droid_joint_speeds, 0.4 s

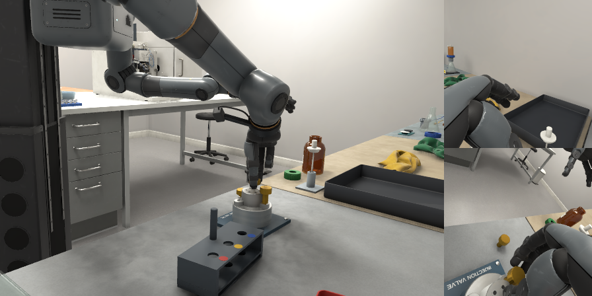R joints 39 70 -71 114 89 -35 -42, 449 -166 94, 1 -1 -100, 15 99 -1, 27, tips 17 25 124, 26 69 125, 6 69 125, -13 40 67. L joints -12 34 -24 117 -2 -21 75, 541 152 216, 43 -64 -64, -90 -29 -32, 96, tips 17 13 122, 29 -106 123, 6 -107 125, -18 -107 121. Torso joints 772. Base. Camera 341 -972 337, 4 98 -21, 100 -3 4

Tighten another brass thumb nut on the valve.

[0.33, -0.57, 0.09, -0.74, 0.66, -1.44, -2.03, 0.71, 0.000, 0.000, 0.000, 0.000, 0.000, 0.000, 0.000, 0.000, 0.000, 0.000, 0.000, 0.000, 0.00, 0.00, 0.00, 0.00, 0.00, 0.00, 0.00, 0.00, 0.000, 0.000, 0.000, 0.000, 0.000, 0.000, 0.000, 0.000, 0.000, 0.000, 0.000, 0.000, 0.000, 0.000, 0.000, 0.000]
